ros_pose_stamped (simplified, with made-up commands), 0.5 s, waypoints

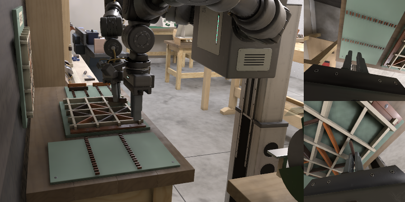R 443 -158 49, -7 6 -100, -62 -79 0, 6. L 435 273 135, 0 0 -100, 12 -99 0, 15. Camera 573 1087 437, -21 -93 -30, -98 21 4
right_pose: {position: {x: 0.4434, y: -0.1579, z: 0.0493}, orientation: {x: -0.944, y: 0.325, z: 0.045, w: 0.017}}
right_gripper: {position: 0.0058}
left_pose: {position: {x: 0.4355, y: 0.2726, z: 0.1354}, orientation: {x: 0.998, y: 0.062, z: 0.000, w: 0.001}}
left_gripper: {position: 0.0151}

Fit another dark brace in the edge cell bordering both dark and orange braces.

right_pose: {position: {x: 0.4434, y: -0.1594, z: 0.0417}, orientation: {x: -0.944, y: 0.326, z: 0.044, w: 0.018}}
right_gripper: {position: 0.0000}
left_pose: {position: {x: 0.4353, y: 0.2725, z: 0.1355}, orientation: {x: 0.998, y: 0.062, z: 0.000, w: 0.001}}
